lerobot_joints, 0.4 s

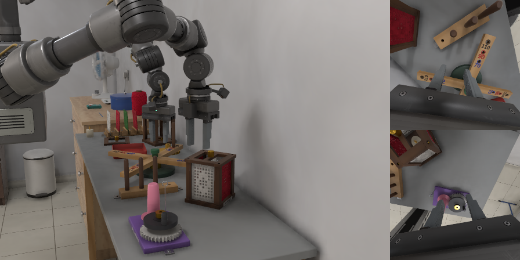R joints 122 38 -123 102 -73 21 122, 527 -324 250, 0 0 -100, 46 -89 0, 48. L joints 113 1 -122 96 -57 20 53, 507 39 176, 0 1 -100, -74 67 0, 40. Torso joints 766. Base. Camera 158 -1359 541, 32 92 -23, 94 -33 0
{"right_j1.pos": 121.6, "right_j2.pos": 38.3, "right_j3.pos": -122.7, "right_j4.pos": 102.0, "right_j5.pos": -73.5, "right_j6.pos": 21.4, "right_j7.pos": 122.2, "right_grip.pos": 44, "left_j1.pos": 113.5, "left_j2.pos": 0.6, "left_j3.pos": -121.8, "left_j4.pos": 96.3, "left_j5.pos": -56.9, "left_j6.pos": 19.9, "left_j7.pos": 53.1, "left_grip.pos": 36, "t1.pos": 766.4, "forward.pos": 0.0, "left.pos": 0.0, "turn_left.pos": 0.0}

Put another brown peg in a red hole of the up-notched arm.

{"right_j1.pos": 121.6, "right_j2.pos": 38.2, "right_j3.pos": -122.7, "right_j4.pos": 102.0, "right_j5.pos": -73.5, "right_j6.pos": 21.5, "right_j7.pos": 122.3, "right_grip.pos": 44, "left_j1.pos": 112.5, "left_j2.pos": -8.1, "left_j3.pos": -120.2, "left_j4.pos": 94.1, "left_j5.pos": -55.3, "left_j6.pos": 20.1, "left_j7.pos": 46.7, "left_grip.pos": 36, "t1.pos": 766.6, "forward.pos": 0.0, "left.pos": 0.0, "turn_left.pos": 0.0}
